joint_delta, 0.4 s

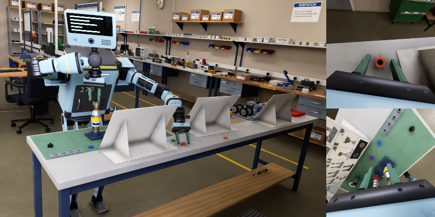R joints 125 34 -84 96 -79 101 100, 502 -157 1090, 1 0 -100, -59 -80 -1, 36. L joints 90 40 -77 60 -105 35 2, 735 325 842, 65 -22 -73, -31 -95 1, 55. Torso joints 434. Base. Camera 1871 -722 1438, -77 59 -25, 59 81 9

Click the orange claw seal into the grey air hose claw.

R500500500500500500500499 L500500500500500500500445 B500500500
